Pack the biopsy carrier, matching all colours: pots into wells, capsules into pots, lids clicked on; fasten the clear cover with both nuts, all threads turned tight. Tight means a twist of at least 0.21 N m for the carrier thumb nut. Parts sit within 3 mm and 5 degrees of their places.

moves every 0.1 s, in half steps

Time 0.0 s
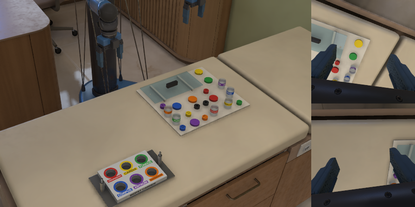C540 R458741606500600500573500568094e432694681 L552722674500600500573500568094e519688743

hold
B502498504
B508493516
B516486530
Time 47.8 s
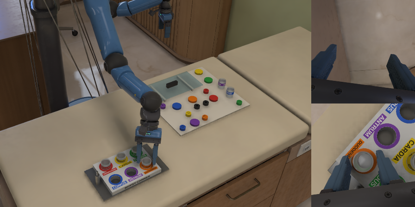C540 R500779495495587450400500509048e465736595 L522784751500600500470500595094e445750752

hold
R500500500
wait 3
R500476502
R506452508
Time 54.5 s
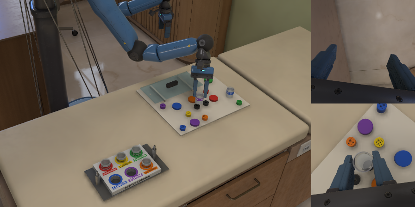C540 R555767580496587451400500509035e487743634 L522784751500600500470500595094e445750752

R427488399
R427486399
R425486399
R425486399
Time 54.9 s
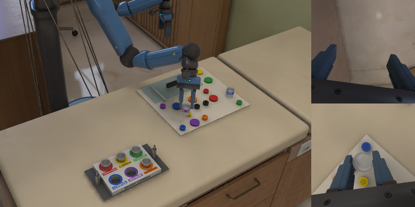C540 R540765560496587451400500509035e479746625 L522784751500600500470500595094e445750752

R427488399
R427486399
R427486401
R427486401
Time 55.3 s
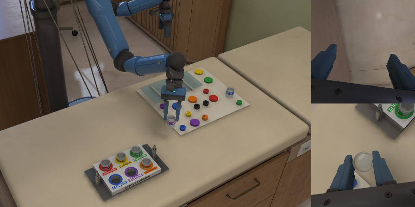C540 R521762535495587451400500509035e473745615 L522784751500600500470500595094e445750752

R427486399
R427486399
R427486401
R427486399
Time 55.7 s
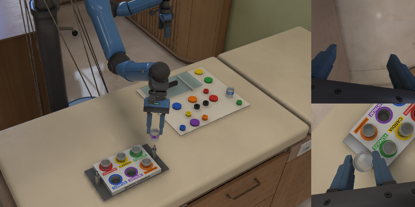C540 R505759512495587451400500509035e468741604 L522784751500600500470500595094e445750752

R427486399
R427490401
R429500405
R447528427
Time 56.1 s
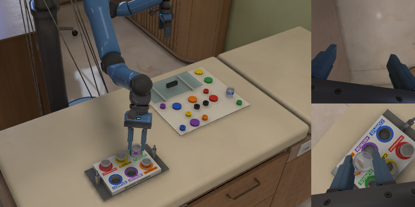C540 R489759490495587451400500509035e462733590 L521784751500600500470500595094e445750752

R468556454
R486558480
R498546496
R502530502
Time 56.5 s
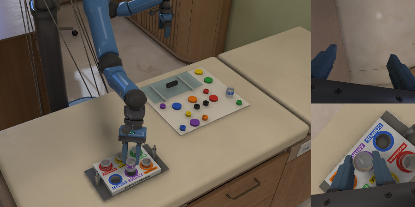C540 R486770486495587450400500509035e460732588 L522784751500600500470500595094e445750752

R502514502
hold
R500502500
hold
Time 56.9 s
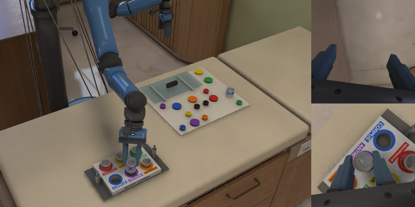C540 R486772486495587450400500509035e460733589 L521784751500600500470500595094e445750752

hold
R500506502
R500516504
R500526502
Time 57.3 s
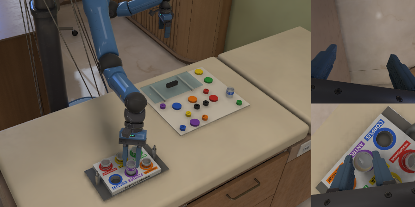C540 R486773486495587450400500509035e460733589 L522784751500600500470500595094e445750752

R500530500
R500526500
R500516500500500500513
hold
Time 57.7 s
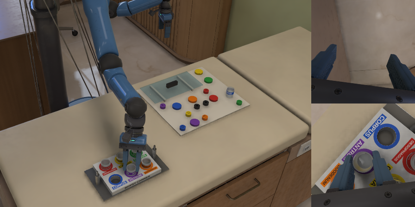C540 R486779486495587450400500509035e460734590 L522784751500600500470500595094e445750752

R500500500
hold
hold
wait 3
R500474502
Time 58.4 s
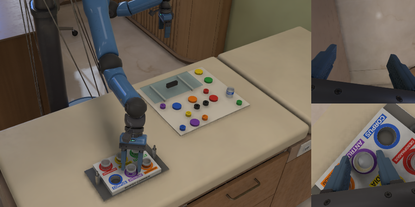C540 R486779486495587450400500509048e460734590 L522784751500600500470500595094e445750752

R504450508
R524438528500498500500
R547440554500496500500
R567464575500494500500
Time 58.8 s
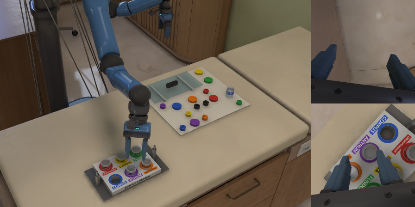C540 R492767492496586450400500508048e462735592 L521784751500600500470500595094e445750752

R579492589500494500500
R583502595500496500500
R583504597502496500500
R583504595502494500500
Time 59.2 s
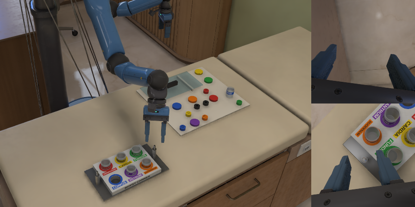C540 R510766513498586450400500504048e467742604 L522784751500600500470500595094e445750752

R583504595500494500500
R583504595500494500500
R583504595502494500500
R583504595502494500500
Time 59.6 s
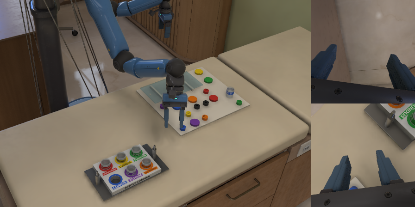C540 R528766534500586450400500499048e473744615 L522784751500600500470500595094e445750752

R583502595500494500500
R583502595500494500500
R583502593502494500500
R583502593500494500500
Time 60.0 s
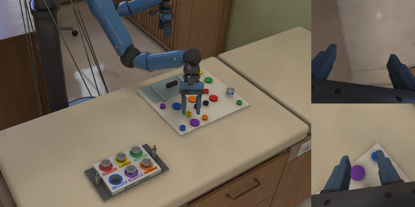C540 R547767556502587450400500495048e481744623 L522784751500600500470500595094e445750752

R583504595500494500500
R583502595502494500500
R583502595502494498500
R583502595500494498500
